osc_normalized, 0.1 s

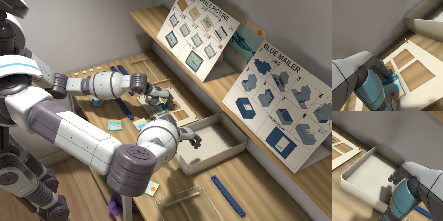R 621 -342 132, 0 1 -100, 100 1 0, 119, tips 21 -14 152, 30 130 154, 6 130 155. L 726 36 40, 8 8 -99, -100 3 -8, 65, tips 21 -14 153, 33 -100 155, 9 -99 155. Base. Camera -12 -1177 1342, 39 62 -68, 87 -50 5

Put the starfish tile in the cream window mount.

[0.000, 0.000, 0.000, 0.000, 0.000, 0.000, -1.00, 0.000, 0.000, 0.000, 0.000, 0.000, 0.000, 0.000, 0.000, 0.000, 0.000, 0.000, 0.000, 0.000, 0.000, 0.000, 0.16, -0.004, 0.025, 0.000, -0.001, -0.008, -0.007, 0.002, -0.011, 0.004, 0.000, 0.000, 0.000]
